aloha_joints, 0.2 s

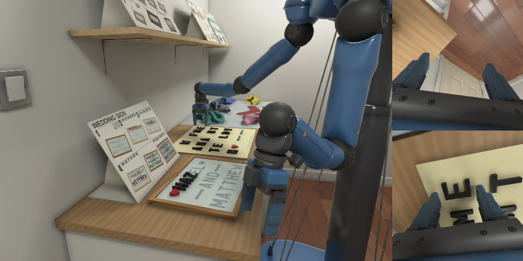R joints 46 44 45 0 -89 -120, 493 -647 41, 0 0 -100, -96 28 0, 63. L joints 37 0 124 0 -112 -19, 374 434 109, 17 12 -98, -30 95 6, 94. Torso joints 677. Base. Camera 501 944 463, 1 -96 -28, -100 -1 -2
[0.644, 0.002, 2.167, 0.005, -1.963, -0.338, 1.00, 0.808, 0.771, 0.785, 0.005, -1.554, -2.094, 0.67, 0.677, 0.000, 0.000, 0.000]

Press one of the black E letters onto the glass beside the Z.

[0.644, 0.002, 2.167, 0.005, -1.963, -0.338, 1.00, 0.811, 0.773, 0.781, 0.002, -1.548, -2.096, 0.67, 0.677, 0.000, 0.000, 0.000]
